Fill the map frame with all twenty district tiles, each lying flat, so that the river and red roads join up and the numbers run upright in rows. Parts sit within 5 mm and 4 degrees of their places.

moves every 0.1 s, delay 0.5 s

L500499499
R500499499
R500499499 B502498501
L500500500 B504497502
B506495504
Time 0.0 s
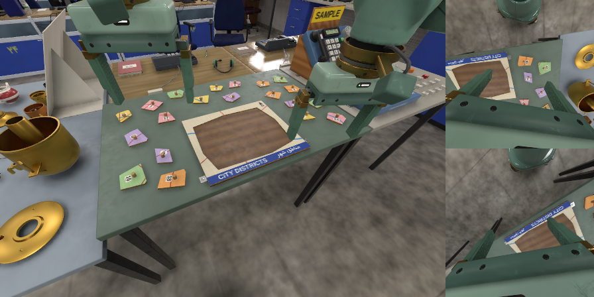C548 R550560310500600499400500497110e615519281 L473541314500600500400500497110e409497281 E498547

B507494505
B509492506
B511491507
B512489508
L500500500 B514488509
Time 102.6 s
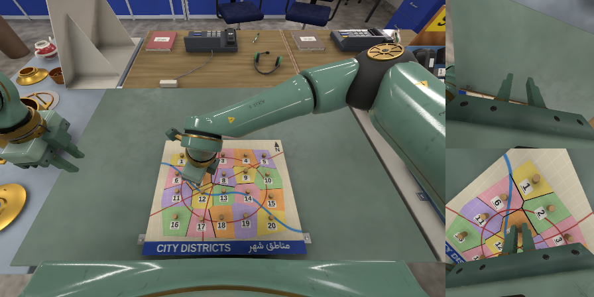C557 R484620301484599505535501594010e560542306 L410597301500600500492500600029e364540244 E500557

R500498500
R501489499
R503479499500499500500
R510475499500497500500
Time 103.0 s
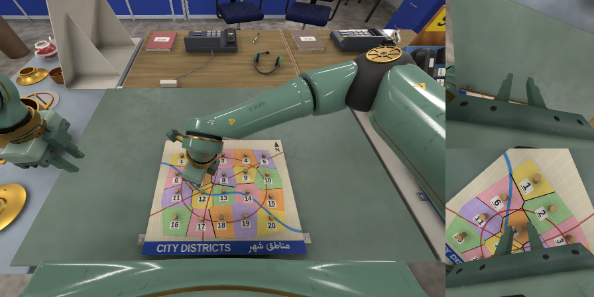C557 R483621301484599505535501594028e561543306 L410597301500600500492500600029e364540244 E500557

R521478499500494499500
R537482498500489498500
R551485497499485497540 L500499500500500500540
R562488497499482497540e555477488 L500499499500500500540
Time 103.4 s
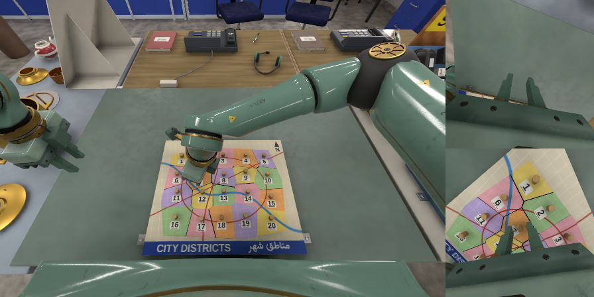C557 R484618300484599505535501594028e561542306 L410597301500600500492500600029e364540244 E500557

R567491498500480497540 L500499499500500500540
R570491498500479496540 L500499499500500500540
R570492498500479496533 L500500500500500500523
R571492499500479496500
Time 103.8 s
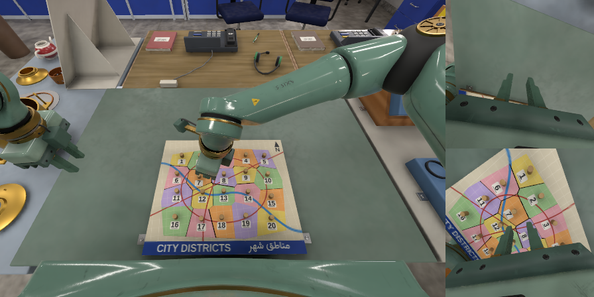C557 R495609300485599504524500597028e570534306 L410597301500600500492500600032e364540244 E500557

R571492499500480496500
R571492499500480495500
R570492499501480495500
R570492500501479496500e546511445
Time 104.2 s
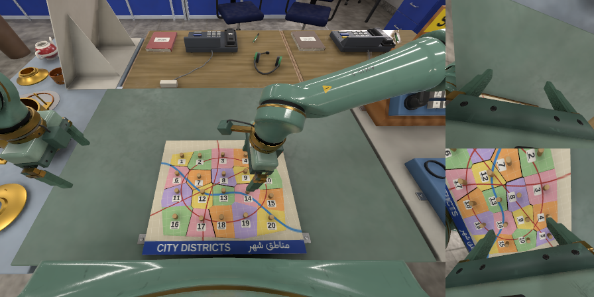C557 R522606299488599500496499600110e593526299 L409597301500600500492500600110e364540244 E500557

R570492501501480496500e541525440
R567493501501481496500e531526444
R560493501501483496500e522521451
R550494501501486496500
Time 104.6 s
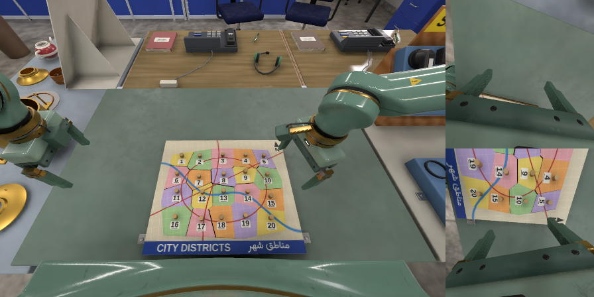C557 R555602299494600498463499593110e622520276 L409597301500600500492500600110e364540244 E500557

R540496501501489497500
R527497501501492497500
R517498500500495498500
R508499500
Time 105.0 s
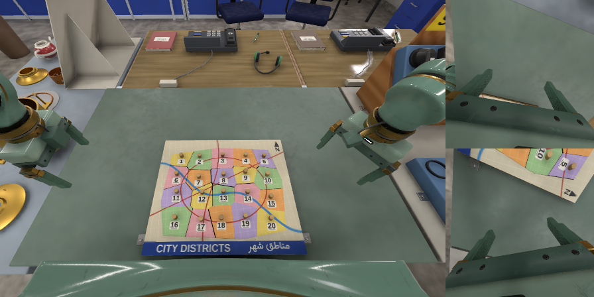C557 R579598299496600499441499581110e634528256 L409596301500600500492500600110e364540244 E500557

hold
R501500500
hold
hold
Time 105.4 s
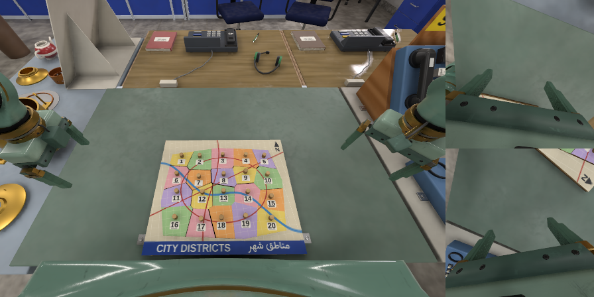C557 R593597299499600500430499571110e638533243 L409597301500600500492500600110e364540244 E500557

hold
hold
hold
hold
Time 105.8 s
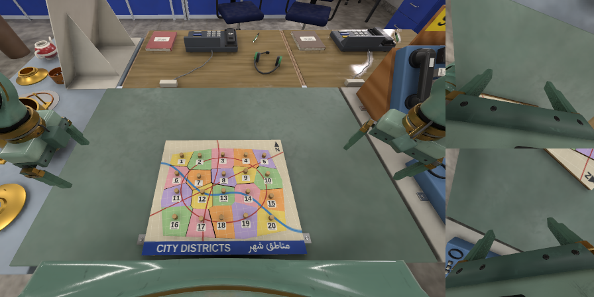C557 R595597300500600500429500571110e639533242 L409597301500600500492500600110e364540244 E500557

hold
hold
hold
hold
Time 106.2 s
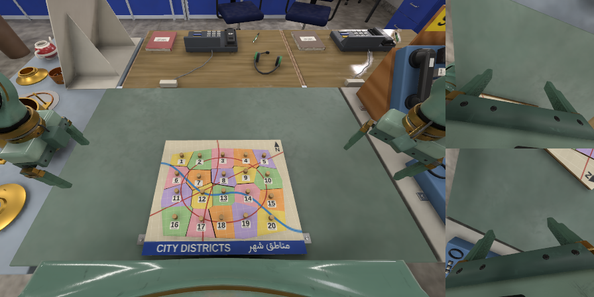C557 R595597300500600500429500571110e639533242 L409597301500600500492500600110e364540244 E500557

done
